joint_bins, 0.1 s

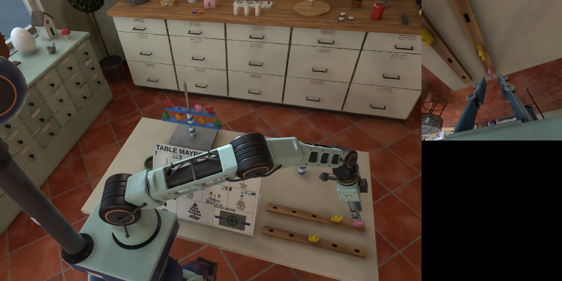R joints 69 66 20 60 -46 43 -119, 345 -670 98, -3 -39 -92, 100 -8 0, 33. Torso joints 371. Base. Camera -293 -397 1065, 64 25 -72, 29 -95 -8

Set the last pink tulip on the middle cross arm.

129 134 128 125 127 123 123 60 128 128 128 128
